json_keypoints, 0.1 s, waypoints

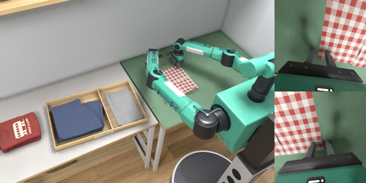R 788 -108 793, 0 0 -100, 100 3 0, 35. L 780 122 793, 0 0 -100, -100 -2 0, 37. Base. Camera -338 843 2166, 57 -31 -76, -45 -89 3
{"right": {"points": [788.1, -108.1, 913.4, 760.1, -109.0, 793.5, 815.2, -107.5, 793.2]}, "left": {"points": [780.6, 122.1, 913.5, 751.7, 120.9, 793.6, 808.6, 122.1, 793.3]}, "base": [0.0, 0.0, 0.000]}

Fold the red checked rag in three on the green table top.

{"right": {"points": [787.9, -108.2, 909.4, 762.0, -108.9, 789.4, 813.1, -107.6, 789.3]}, "left": {"points": [780.6, 122.2, 909.5, 754.7, 121.0, 789.5, 805.6, 122.1, 789.4]}, "base": [0.5, -0.2, 0.000]}
